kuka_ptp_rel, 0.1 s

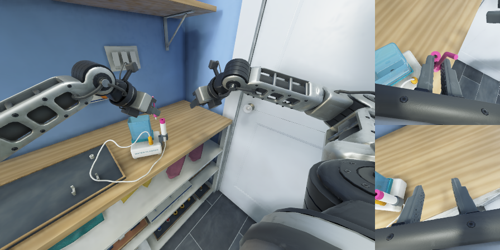R joints 73 86 -56 127 -117 70 49, 467 -364 213, 75 -8 -66, -10 -99 0, 44. L joints 87 -1 -70 74 -104 63 7, 506 -194 213, 29 -66 -69, -92 -40 1, 12. Torso joints 375. Camera 112 -52 418, 68 -49 -55, -59 -81 0

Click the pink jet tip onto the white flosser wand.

L: PTP_REL {A1 0.14, A2 -2.06, A3 0.01, A4 -3.41, A5 0.44, A6 -0.54, A7 -1.46}
L: GRIP(0.1)
